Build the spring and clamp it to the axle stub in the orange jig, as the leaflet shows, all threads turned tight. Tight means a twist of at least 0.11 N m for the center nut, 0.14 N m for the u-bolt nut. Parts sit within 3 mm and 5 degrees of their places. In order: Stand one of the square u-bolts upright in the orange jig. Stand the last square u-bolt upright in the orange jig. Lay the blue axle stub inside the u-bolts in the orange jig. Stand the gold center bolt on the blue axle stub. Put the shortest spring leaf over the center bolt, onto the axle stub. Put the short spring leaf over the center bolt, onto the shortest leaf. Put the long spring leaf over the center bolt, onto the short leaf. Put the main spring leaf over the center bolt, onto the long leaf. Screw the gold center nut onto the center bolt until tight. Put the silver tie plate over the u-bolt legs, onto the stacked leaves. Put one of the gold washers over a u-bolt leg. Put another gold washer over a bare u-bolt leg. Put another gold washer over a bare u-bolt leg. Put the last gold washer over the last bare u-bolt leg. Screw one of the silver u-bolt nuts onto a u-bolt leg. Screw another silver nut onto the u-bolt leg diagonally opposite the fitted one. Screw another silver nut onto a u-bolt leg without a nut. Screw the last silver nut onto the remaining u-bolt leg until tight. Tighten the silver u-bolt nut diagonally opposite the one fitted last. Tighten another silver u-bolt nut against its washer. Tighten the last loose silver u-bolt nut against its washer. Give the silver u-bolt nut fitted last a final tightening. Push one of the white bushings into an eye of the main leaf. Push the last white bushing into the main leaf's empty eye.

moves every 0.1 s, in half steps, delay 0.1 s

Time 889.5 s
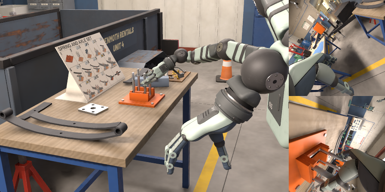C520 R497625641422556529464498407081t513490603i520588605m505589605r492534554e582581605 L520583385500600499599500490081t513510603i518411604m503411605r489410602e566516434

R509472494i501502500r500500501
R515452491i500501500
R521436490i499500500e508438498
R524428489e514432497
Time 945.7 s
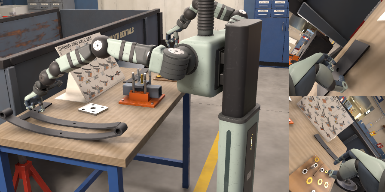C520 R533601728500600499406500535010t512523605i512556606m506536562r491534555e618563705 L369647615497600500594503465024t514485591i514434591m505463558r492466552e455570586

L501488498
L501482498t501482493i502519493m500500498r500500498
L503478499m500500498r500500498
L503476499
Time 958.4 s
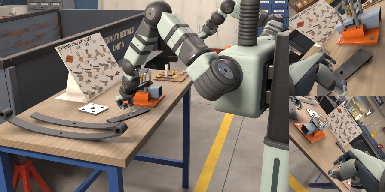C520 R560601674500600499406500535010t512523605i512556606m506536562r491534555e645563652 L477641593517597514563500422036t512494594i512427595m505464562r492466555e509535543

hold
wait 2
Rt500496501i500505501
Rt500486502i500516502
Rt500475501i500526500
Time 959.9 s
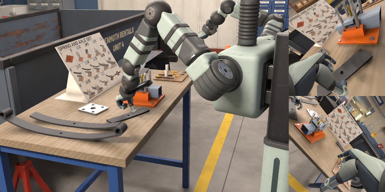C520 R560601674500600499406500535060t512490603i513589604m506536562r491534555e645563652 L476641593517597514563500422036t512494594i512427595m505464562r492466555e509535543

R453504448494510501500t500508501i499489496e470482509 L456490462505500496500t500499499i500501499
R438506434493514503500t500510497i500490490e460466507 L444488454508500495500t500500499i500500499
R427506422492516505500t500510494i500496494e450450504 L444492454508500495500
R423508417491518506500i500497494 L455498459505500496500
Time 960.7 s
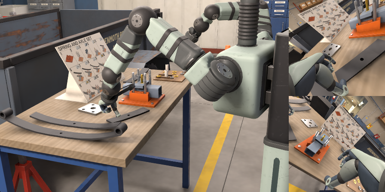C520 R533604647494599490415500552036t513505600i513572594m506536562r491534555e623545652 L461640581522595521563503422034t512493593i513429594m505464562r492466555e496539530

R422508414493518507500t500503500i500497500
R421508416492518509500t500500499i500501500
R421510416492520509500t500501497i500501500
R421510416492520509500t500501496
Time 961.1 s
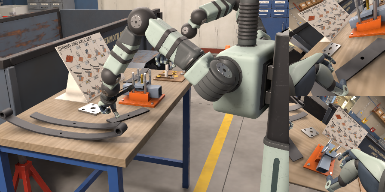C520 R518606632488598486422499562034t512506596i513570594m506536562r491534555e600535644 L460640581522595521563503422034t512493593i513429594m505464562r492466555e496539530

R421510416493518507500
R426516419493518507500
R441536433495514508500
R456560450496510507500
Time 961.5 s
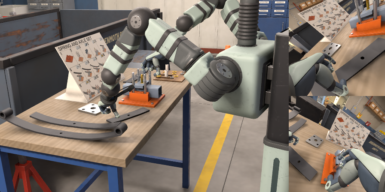C520 R501609614481597483431499573034t513507593i513572593m506536562r491534555e577531630 L460640581522595521563503422034t512493593i513429594m505464562r492466555e496539530

R476588475498506503500
R493606493e439564499
R501600498e452564507
R504582500e462556504
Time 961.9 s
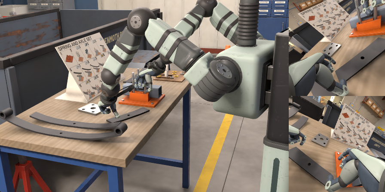C520 R492627605476595482436499577034t513507593i513572593m506536562r491534555e562540624 L460640581522595521563503422034t512493593i513429594m505464562r492466555e496539530

R504556500
R503536499
R503518499
hold
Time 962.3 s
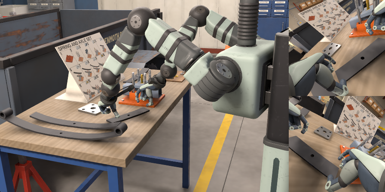C520 R492640604476595481436499577034t513507593i513572593m506536562r491534555e556549625 L460640581522595521563503422034t512493593i513429594m505464562r492466555e496539530

hold
R502498501
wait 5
R503498502 L505498503
hold
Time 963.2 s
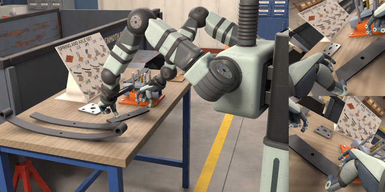C520 R492641605476595481436499577034t513507593i513572593m506536562r491534555e555549625 L460640581522595521563503422034t512493593i513429594m505464562r492466555e496539530

hold
R503500499
hold
R503502499 L503500499
R504510500 L503510499
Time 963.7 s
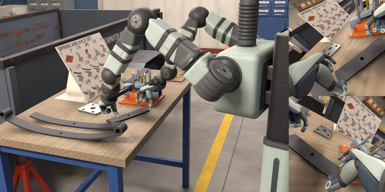C520 R492642605476595481436499577034t513507593i513572593m506536562r491534555e555549625 L461640581522595521563503422034t512493593i513429594m505464562r492466555e496539530

R503520502 L503520499500498500500
R502526501 L503526499
R502528501 L503526499
R503522499 L503522499
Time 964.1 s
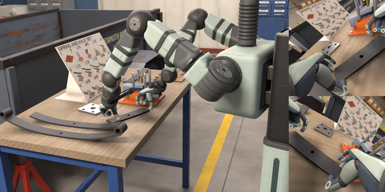C520 R492645605476595481436499577034t513507593i513572593m506536562r491534555e554552625 L461644581522595521564503423034t512493593i513429594m505464562r492466555e494541531

R503514499 L503514499
R503506499 L503506499
Rt501499501 Lt501500500
Rt501499501
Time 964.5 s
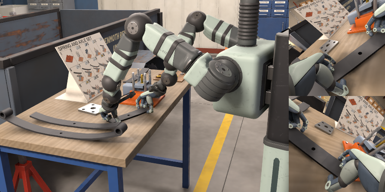C520 R493648605476595481436499577034t513508592i513572593m506536562r491534555e553554625 L461647581521595521564503423034t512493592i513429594m505464562r492466555e493544532

hold
Rt500501500i500498498 Lt500499499i500502498
Rt500505499i501495498 Lt500494498i500505498
hold
Ri500495499 Lt500495499i501504499
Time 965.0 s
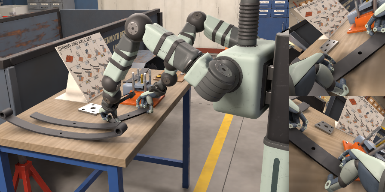C520 R493649605476595481436499577032t514509592i513570592m506536562r491534555e553554625 L461647581522595521564503423032t513492591i513431592m505464562r492466555e493544532

Rt499503500i499500500 Lt500496500i500505500
Rt500506500i500501500 Lt500497500i501503499
Ri500501500 Lt500491499i501509498m500500498r500500498
Rt499501500i500499500 Lt501485497i502514495m500500497
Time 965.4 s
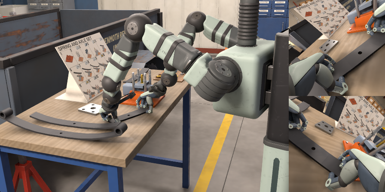C520 R493649605476595481436499577027t514512591i513568592m506536562r491534555e553554625 L461648581521595521564503423026t513487591i513434592m505464562r492466555e493544532

Rt499505499i501492498m500500499r500500499 Lt501484496i502515495r500500497
Rt500510497i502486496m500500497r500500498 Lt501484496i502516495m500500497
Rt501515496i503483494 Lm500500497r500500498
R503496499i502485495m500500497r500500498 L502496501r500500498
R503492499t500516496i502485495m500500497r500500498 L502492501t501487496i502514495m500500497r500500498
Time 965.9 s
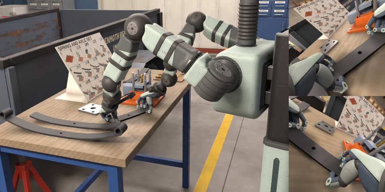C520 R492649605476595481436499577024t514514590i513566591m506536561r491534554e553554625 L461648581522595521564502423024t513486591i513434591m505464559r492466552e493544532

R502488501r500500498 L503486499t501491498i501509498r500500498
R503482499t501515496m500500497r500500498 L503482499t501492498i501508498m500500498r500500498
R503478499r500500498 L503478499t501491497i501510497m500500498r500499498
R503474499 L503474499t501489497i502511497
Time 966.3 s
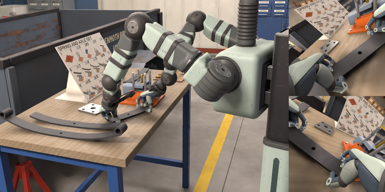C520 R492647605476595481436499577024t513515591i513566591m506536557r491534551e554553625 L461646581522595521564503423024t513486591i513434592m505464555r492466549e494543532

R503472499m500500498r500501498 L503470499t501487497i502513496m500499498r500499499
R503472499 L503472499t501486496i502514495r500499499
R503480499 L503480499t501484495i502516494
R503488499m500501499r500501498 L502488501
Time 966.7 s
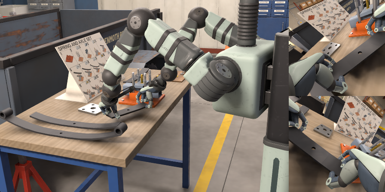C520 R493642605476595481436499577024t514515591i513566591m506536554r491535549e555549625 L461641581521595521564503423024t513486591i513435591m505463553r492465548e496539530

Lt502484495r500499499
hold
hold
R503482499 L504482498
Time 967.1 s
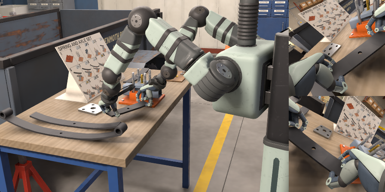C520 R492641605476595481436499577024t514515591i513566591m506537553r491536547e556549625 L461640581522595521564503423024t513486591i513434591m505463553r492464547e496538530

R503466499 L504466498
R503450499 L503448499
R503438499 L503438499
R503424499e529464502 L503424499
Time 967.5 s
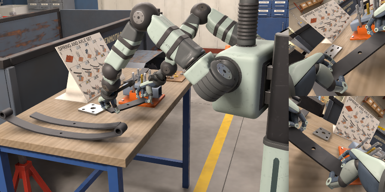C520 R492637605476595481436499577024t514515591i513566591m506537553r491536547e558545625 L461636581522595521564503423024t513486591i513434591m505463553r492464547e499534529

R504416500e536462504 L503416499500498500500
R504416505 L505414503
R504422512499498502500 L507422507500496500500
R504436527500492500500 L511436519500492500500
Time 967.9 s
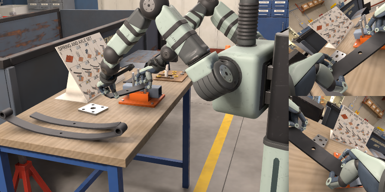C520 R492619606476595482436499577024t514515591i513566591m506537553r491536547e566536625 L461618581521595521564503423024t513486591i513434591m505463553r492464547e507525525

R506452542500488500500 L518452531500488500500
R510472559500486500500 L524472544498486499500
R512486567500484500500 L529486552498484499500
R511494571498482499500 L530494553500482500500
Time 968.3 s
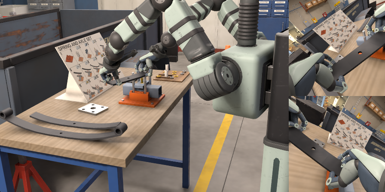C520 R493609612477595480432499573024t514515591i513566591m506537553r491536547e576533632 L463608585520595523569503428024t513485591i513434591m505463553r492464547e516520526

R511498571498480499500 L530496553500480500500
R511498571500480500500 L532496554500480500500
R511496569500482500500e538532544 L532496554500480500500e524504530
R511496569500482500500 L533496552500480500500e508506517
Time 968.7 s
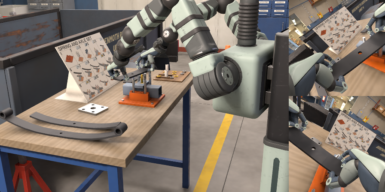C520 R495609629481595476421500561024t514515591i513566591m506537553r491536547e586538643 L470607599517595525579501439024t513485591i513434591m505463553r492464547e524520535

R508498569500480500500 L532496554500480500500e500508514
R508498569500480500500 L532498554500482500500e497512519
R509496568500482500500 L532498554501482498500e495516523
R510498561501484498500 L531498551501482498500e497518527
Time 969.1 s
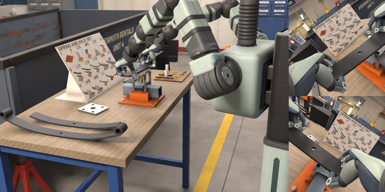C520 R497609644485595472413501550024t513515591i513566591m506537553r491536547e593544650 L477607611514595527587501451024t513485591i513434591m505463553r492464547e526521538

R508498555501484498500t502516495i502485496m500501499 L528498544500484500500e496520528
R505500544500486500500 L522500536500488500500e494520525
R504502534500490500500 L518502528500490500500e490520522
R503504521500494500500 L511504519500492500500e489518517
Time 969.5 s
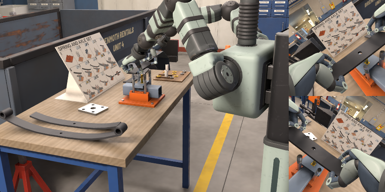C520 R498609657489595470408502539024t514515591i513566591m506538553r491536547e595547652 L482607622512595528592500461024t513485591i513434591m505463553r492464547e526524543

R502504511 L506504509e487514513
L503502502e487510506
R501498498 Le488508504
L502498497
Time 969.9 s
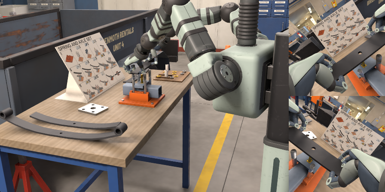C520 R499611661490595470407502537024t514515591i513566591m506538553r491536547e595549653 L484609625511595528593500464024t513485591i513434591m505463553r492464547e524527544

hold
R502498497 L502498497
hold
hold
hold
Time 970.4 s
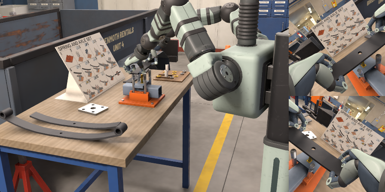C520 R499611661490595470407502537024t514515591i513566591m506538553r491536547e595549653 L484609625511595528593500464024t513485591i513434591m505463553r492464547e523527544

hold
R500496496 L500496496
R500496493 L500496493
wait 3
R500504496501500498500 L500506496
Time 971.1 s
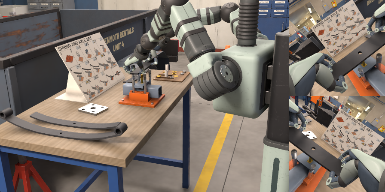C520 R499611660490595470407502537024t513515591i513566591m506538553r491536547e595549653 L484609624511595528593500464024t513485591i513434591m505463553r492464547e523527544

R502514494 L500516496501500498500
R502522494 L500524496
R502522497 L499524497
R501518498 L502520497
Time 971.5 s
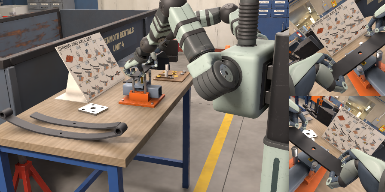C520 R499615660491595470407503537024t513515591i513566591m506538553r491536547e594550653 L484613624512595529593499464024t513485591i513434591m505463553r492464547e522528545

R502514497 L502514497
hold
R500500496 L500500496
L499498497
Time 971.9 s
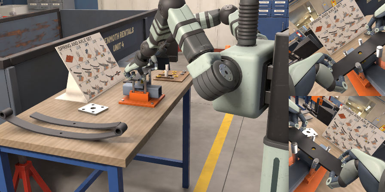C520 R499618660491595470407502537024t514515591i513566591m506538553r491536547e594551654 L484616624512595529593499464024t513485591i513434591m505463553r492464547e521530546

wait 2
Rt503515495
L502496497
Li502516495
hold
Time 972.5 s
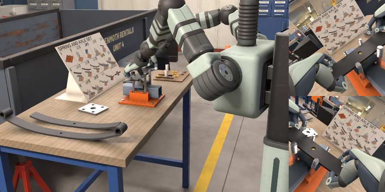C520 R499618660491595470407502537025t514515591i513566591m506538553r491536547e594551654 L484616624512595529593499464024t513485591i513434592m505463553r492464547e521530546

hold
R501504498 L502504497
R501512498 L504512498500498500500
R501520498 L503520499
R502524497 L501524498
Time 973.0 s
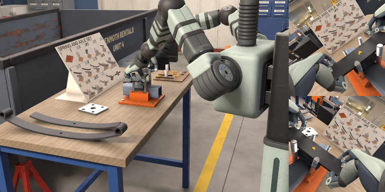C520 R499620660491595470407502537025t514515591i513566591m506538553r491536547e594552654 L484618624512595529594499465024t513485591i513434592m505463553r492464547e521530547

R502524497 L502524497
R500522496 L500522496e478520508
R500516496 L500518496e476520504
R500512496 L499512497e481516504
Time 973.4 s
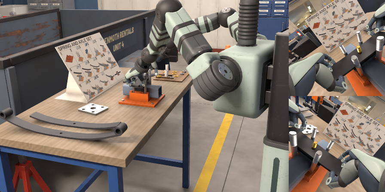C520 R499625660491595470407502537025t514515591i513566591m506538553r491536547e593555655 L484623624512595529594499465024t513485591i513434592m505463553r492464547e518533549

L502506497
R502500497
L502498497
hold
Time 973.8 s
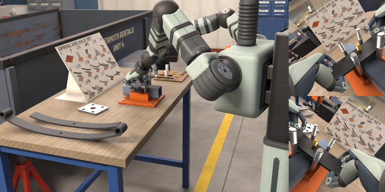C520 R499627660491595470407502537025t514515591i513566591m506538553r491536547e592555655 L484625624512595529594499465024t513485591i513434592m505463553r492464547e516535549

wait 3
R499498497t501508498i501492498 L501498498t501492498i501508498
Rt499500500i500499500 Lt499500500i500501500
Rt500499500i500501500 Lt500501500i500499500
R502498497t500499500 Lt500501500
Ri500501500 Lt499501500i500499500
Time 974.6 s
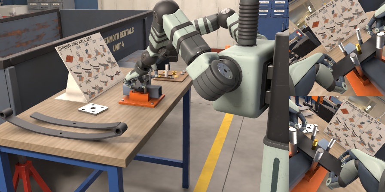C520 R499627660491595470407502537027t513514591i513567591m506538553r491536547e592556655 L484625625512595529594499465026t512487591i513433592m505463553r492464547e516535549

Rt500499500i500501500
Rt500495500i500505503 Lt499505501i499496502
Rt500491502i500507505m500499504r500499504 Lt501507503i500494504m500501504r500501504
Rt499494503i500504504m500500505 Lt501506502i500495503m500500505
Rt500497502i500500501m500500505r500499504 Lt501503501i500499500m500500505r500501504
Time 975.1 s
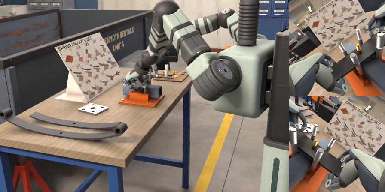C520 R499627660491595470407502537034t514509591i513572594m506538553r491536548e592556655 L484625625512595529594499465033t511491592i512429594m505463553r492464547e516535549

R499492497t500500501i500498499m500500505r500499504 L500492496i500501499m500500505r500501504
R499478497t500501500m500499504r500499504 L500478496t500499500m500500505r500501504
R502462497t499501500m500499504 L500462496r500501504
R502448497r500500502 L502448497m500500502
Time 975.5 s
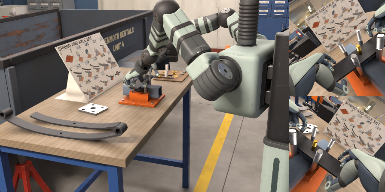C520 R499625660491595470407502537036t513506594i513572595m506537560r491534553e592555655 L484624625512595529594499465036t512494593i513428594m505463560r492465553e517534549

R502448497 L502450497
R499458497 L501460498
R499476497 L499476497
R499490497
